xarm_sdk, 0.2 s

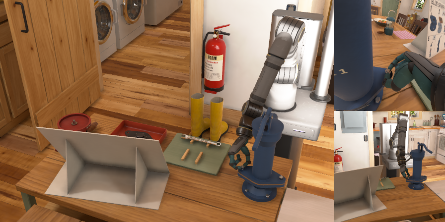R 507 -33 76, 34 42 -84, 73 -68 -5, 5, tips 13 26 90, 15 50 91, 5 38 52. Base. Camera 1646 207 1035, -77 -36 -53, -41 91 -2
arm.set_servo_cartesian([507.0, -33.4, 76.5, -176.8, -32.7, 45.4])
arm.set_gripper_position(55)
arm.move_thumb(13.1, 26.0, 90.1)
arm.move_index(15.3, 49.8, 91.3)
arm.move_middle(5.0, 37.9, 52.2)
base.move(0.0, 0.0, 0.0)

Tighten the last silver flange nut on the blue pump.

arm.set_servo_cartesian([507.1, -32.1, 77.1, -176.8, -32.9, 45.0])
arm.set_gripper_position(92)
arm.move_thumb(13.1, 23.0, 90.1)
arm.move_index(14.3, 52.8, 91.3)
arm.move_middle(5.0, 38.0, 52.1)
